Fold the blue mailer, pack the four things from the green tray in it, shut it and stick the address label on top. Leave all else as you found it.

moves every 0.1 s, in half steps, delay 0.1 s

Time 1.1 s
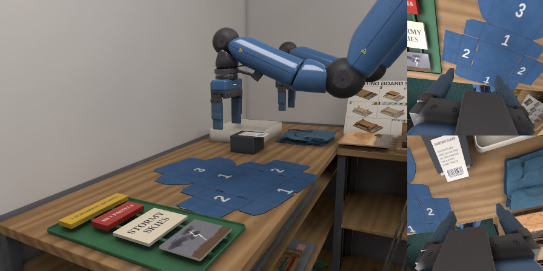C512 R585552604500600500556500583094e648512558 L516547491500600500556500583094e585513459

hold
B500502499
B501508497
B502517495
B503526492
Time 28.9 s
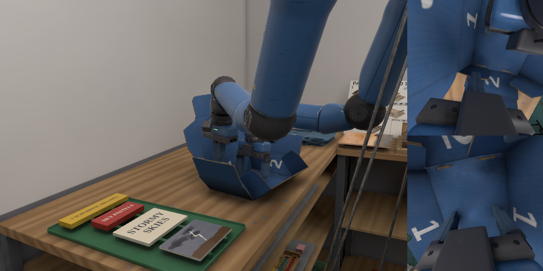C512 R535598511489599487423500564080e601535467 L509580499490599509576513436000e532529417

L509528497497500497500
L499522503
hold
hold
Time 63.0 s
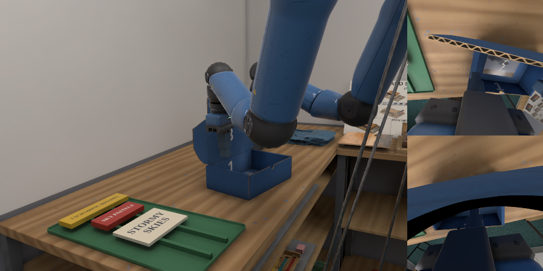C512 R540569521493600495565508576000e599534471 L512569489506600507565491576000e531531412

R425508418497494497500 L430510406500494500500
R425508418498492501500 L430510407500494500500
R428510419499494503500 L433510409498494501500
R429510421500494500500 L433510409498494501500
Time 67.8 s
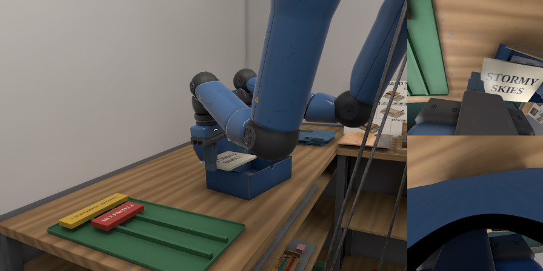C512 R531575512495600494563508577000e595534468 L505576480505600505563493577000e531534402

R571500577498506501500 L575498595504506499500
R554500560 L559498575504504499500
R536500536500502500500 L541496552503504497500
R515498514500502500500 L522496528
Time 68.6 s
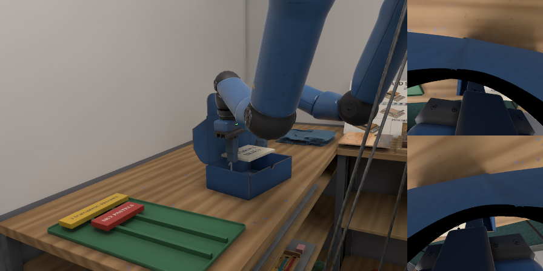C512 R547576529495600495567507574000e601534473 L520576498506600505567493574000e533528418

R496514495 L506512506
R496534495 L506532506
R498556494 L506554506
R496572493 L504568507
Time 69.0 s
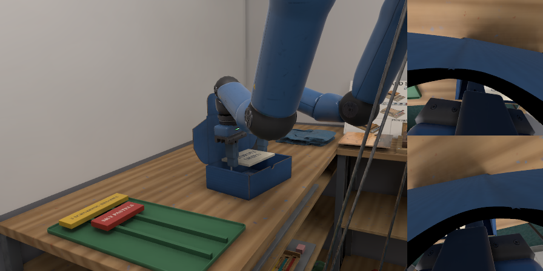C512 R547583530495600494567507574000e601534472 L520583499506600505566493574000e533529418

R496570493 L504568505
R496560493 L504558507
R497542492 L506540506
R497528492 L506524506
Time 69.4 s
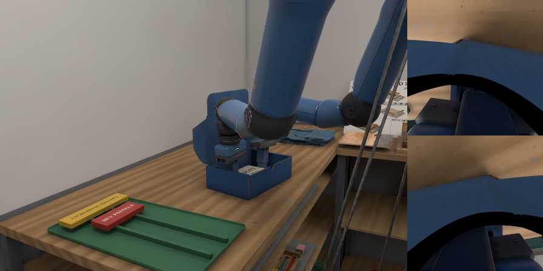C512 R547595529495600494567507574000e602534472 L520596499506600505566493574000e533529418

hold
R496504493 L504500507
R496500493
hold
R496500495 L504496505
R503498501 L497496499
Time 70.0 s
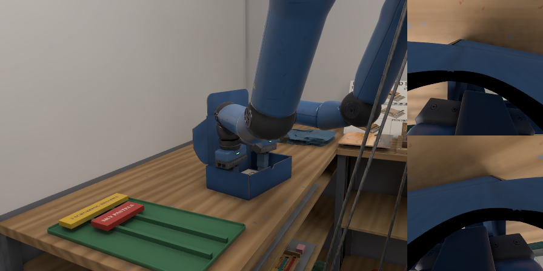C512 R547598529495600495567507574000e602534472 L520598499506600505566493574000e533528418

R509494508 L494492494
R508482506 L493480492502500499500
R503466501 L496462495
R500442500 L500434500
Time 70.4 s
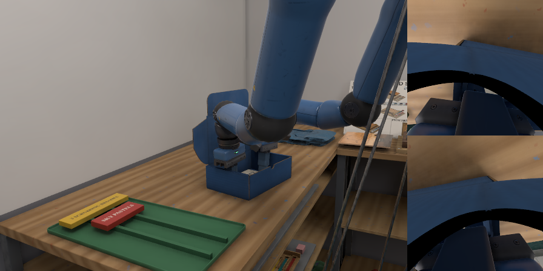C512 R548596531494600494567508574000e602534472 L519596498506600506567491574000e533529416

R500418500 L500410500500500500510
R502404499500498500500 L496398493500506500506
R505402502501494502510 L486400484500514500516
R520422516506474504508 L467434460499536503500
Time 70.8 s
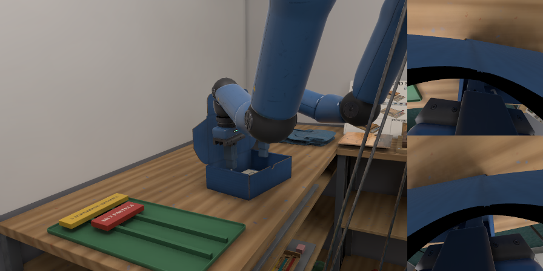C512 R548579531494600494566508575000e602534473 L519578497506600507568491573000e533530416

R538450529511452509514 L447472438498558505520
R546476535512442511500 L439494426498566505500
R546488535511440509521 L436500425499568504514
R546494535511440507500 L436504425502568506500
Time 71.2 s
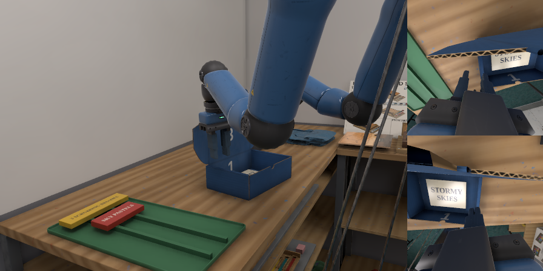C512 R555567536489599499540506592007e604534474 L508568485506600504590493543030e530532410

R546494537511438509510 L436506425505568509514
R546494535514440510500 L436506425503568509500
R543496532514444510503 L432506424501568510513
R534496524509456508500 L422506425497564510500
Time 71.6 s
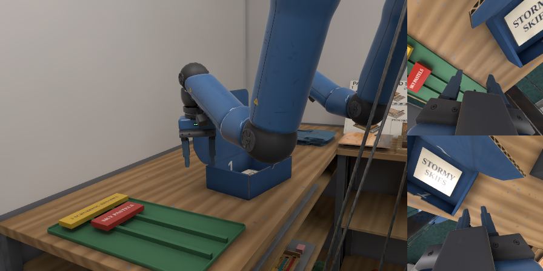C512 R566566544482598501494498600027e609534475 L494569469502600505600498492057e529535399

R520496516506472504500 L410510429494558506506
R509498508504486501500 L397514440492546503500
L387516454494530500500
R498500501 L383520468496512499500
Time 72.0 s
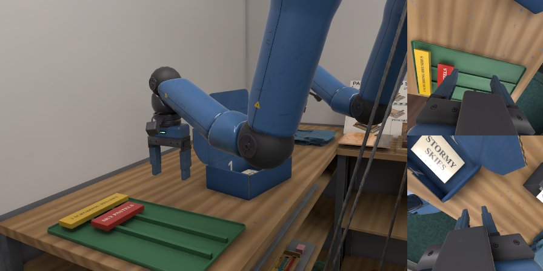C512 R571565548478598502471492595030e611534476 L475572453500600502587501450076e525536395

L383526481498498501500
L399534488498492501500
L422542493499492503500
L456544496
